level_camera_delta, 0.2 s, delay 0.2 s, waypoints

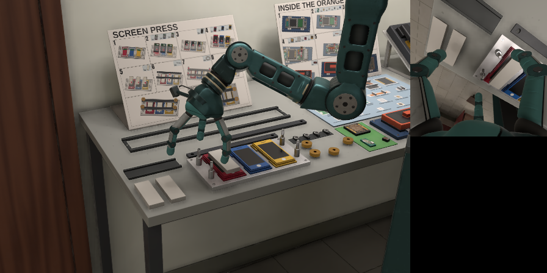R -12 646 1176, -14 99 -7, 88 15 45, 132, tips 0 -74 152, 64 37 152, -64 37 153. Base. Camera 1596, 0 46 89, 100 -1 0

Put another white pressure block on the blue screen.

R430510450500501501501t500500500i500500500m500500500 B500500500
